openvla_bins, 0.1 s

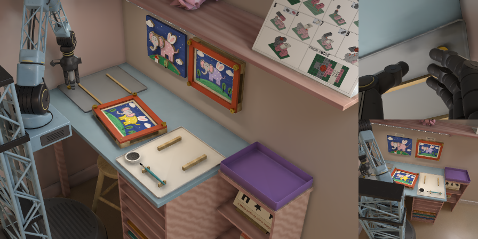R -600 -204 2731, 0 82 58, -24 -56 79, 34, tips 0 -30 175, 30 28 179, 0 28 178, -30 28 178. Base. Camera 1482, 0 -82 -58

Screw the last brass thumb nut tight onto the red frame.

128 128 128 128 101 108 58 128 128 128 128 128 128 128 128 128 128 128 128 128 128 128
